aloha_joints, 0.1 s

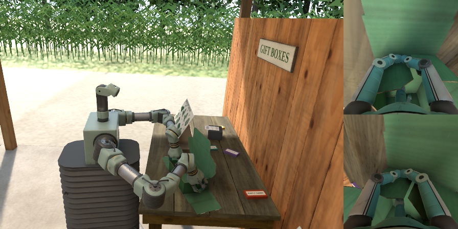R joints 74 55 -73 111 92 -86 -84, 559 -252 18, 44 18 -88, -87 30 -38, 0, tips 0 -7 145, 5 1 145, -10 1 145. L joints 89 12 -90 104 -134 105 102, 466 -30 17, 17 -5 -98, 72 69 8, 0, tips 0 7 145, 6 -1 145, -7 -5 146. Torso joints 252. Base. Camera 168 -1367 904, 17 92 -36, 99 -16 5
[1.551, 0.208, -1.571, 1.807, -2.340, 1.841, 1.781, 0.00, 0.000, 0.007, 0.145, 0.006, -0.001, 0.145, -0.007, -0.005, 0.146, 1.289, 0.958, -1.282, 1.929, 1.603, -1.496, -1.466, 0.00, 0.000, -0.007, 0.145, 0.005, 0.001, 0.145, -0.010, 0.001, 0.145, 0.252, 0.000, 0.000, 0.000]

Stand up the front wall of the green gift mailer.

[1.544, 0.202, -1.579, 1.800, -2.340, 1.839, 1.778, 0.17, 0.000, -0.014, 0.131, -0.020, 0.012, 0.123, 0.021, 0.012, 0.124, 1.081, 1.034, -1.219, 2.086, 1.134, -1.244, -1.399, 0.18, 0.000, 0.015, 0.132, -0.020, -0.012, 0.124, 0.020, -0.011, 0.123, 0.252, 0.000, 0.000, 0.000]
